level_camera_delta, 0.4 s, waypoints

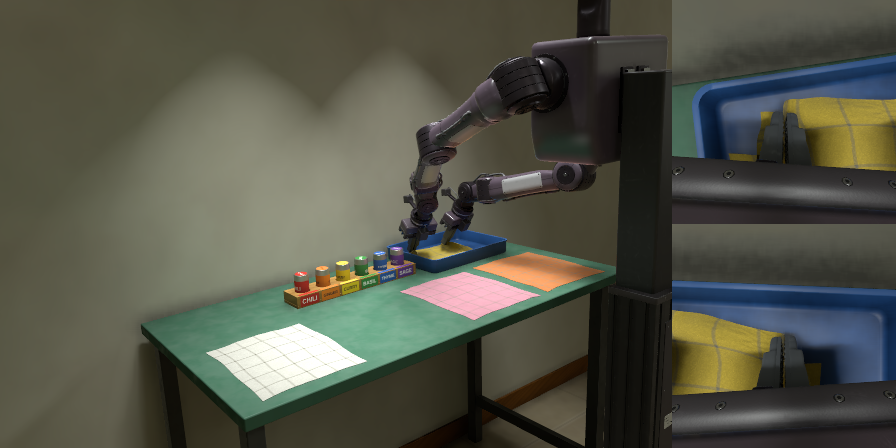R 340 560 2029, -34 86 38, 74 0 68, 2. L 216 559 1956, -18 86 48, 94 0 35, 2. Base. Camera 1412, -1 23 97, 100 6 0

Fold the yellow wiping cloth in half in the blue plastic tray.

R505464493500500500498 L506465491500500500498 B500500500
